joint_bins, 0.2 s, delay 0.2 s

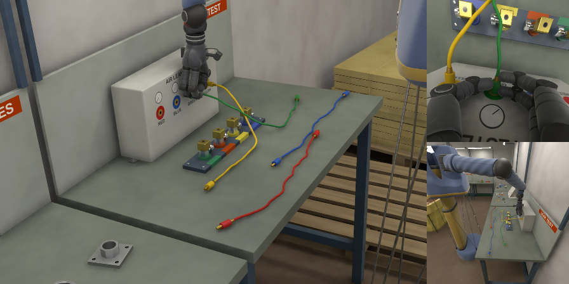R joints 87 44 -113 92 -63 -7 55, 787 -338 133, 6 -2 -100, 12 99 -1, 7, tips 0 -20 159, 15 10 161, -15 11 160. Torso joints 934. Base. Camera 141 1365 852, 30 -85 -44, -95 -30 -7

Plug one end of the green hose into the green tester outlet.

128 130 128 134 127 125 131 0 128 128 128 128 128 128 128 128 128 128 129 128 128
